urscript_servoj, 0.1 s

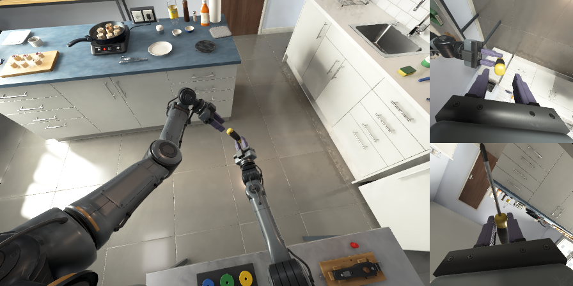R joints 29 -6 -45 44 4 9 -26, 660 124 178, 80 58 -17, -52 52 -68, 27. L joints 55 -1 70 36 -67 -101 -26, 650 229 259, 14 -74 -66, 83 44 -33, 52. Torso joints 648. Base. Camera 219 32 915, 44 24 -87, 48 -88 0
servoj([0.5053, -0.1124, -0.7800, 0.7761, 0.0647, 0.1567, -0.4547]) # right
rq_move(182) # right
servoj([0.9607, -0.0239, 1.2141, 0.6200, -1.1637, -1.7689, -0.4487]) # left
rq_move(114) # left
set_torso([0.648])
set_base([0.000, 0.000, 0.0000])

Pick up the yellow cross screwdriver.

servoj([0.5321, -0.1261, -0.7871, 0.7325, 0.0509, 0.1758, -0.4572]) # right
rq_move(254) # right
servoj([0.9633, -0.0183, 1.2221, 0.6069, -1.1738, -1.7667, -0.4424]) # left
